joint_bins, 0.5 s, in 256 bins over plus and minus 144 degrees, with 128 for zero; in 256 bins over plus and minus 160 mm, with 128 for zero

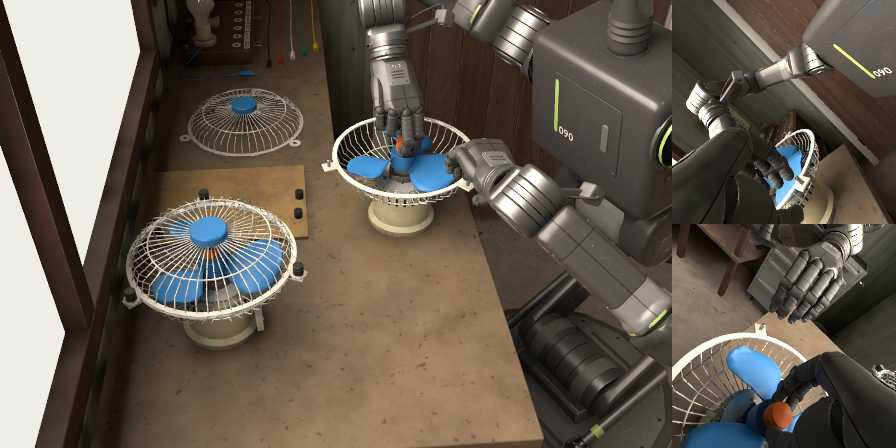R joints 136 57 -104 122 122 -58 -12, 388 -125 980, 0 -1 -100, 28 96 -1, 20, tips 15 29 124, 24 65 125, 7 64 125, -10 41 58, -21 41 52. L joints 77 44 -47 115 129 -68 -48, 364 39 987, -9 -50 -86, 35 79 -50, 25, tips 15 -27 125, 21 -67 125, 5 -66 126, -12 -68 121, -27 -69 109. Torso joints 171. Base. Camera 997 760 1698, -37 -67 -64, -87 48 -1

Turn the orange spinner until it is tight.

140 121 121 138 104 122 191 15 128 128 128 128 128 128 128 128 128 127 129 127 128 128 128 128 128 128 128 128 128 128 66 128 128 128 128 128 128 128 128 128 128 128 128 128 128 128 128 128 128 128
